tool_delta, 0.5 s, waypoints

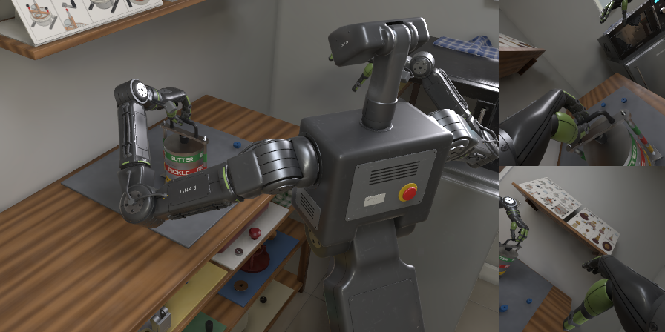R 314 590 1395, -65 71 28, -65 -71 27, 96, tips 15 -13 123, 21 105 124, 4 106 125, -13 107 121, -27 101 104. L -159 693 1251, 22 92 32, -49 39 -78, 5, tips 15 -37 123, 23 -57 125, 6 -57 125, -10 -43 56, -22 -42 51. Base. Camera 933, 3 56 83, 100 -5 0

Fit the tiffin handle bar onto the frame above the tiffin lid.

R500500500500500500499t500500500i501499500m500501500r500500500l499503498 L500500500500500500509t500506500i500495500m500495500r500500500l500500500 B500500500
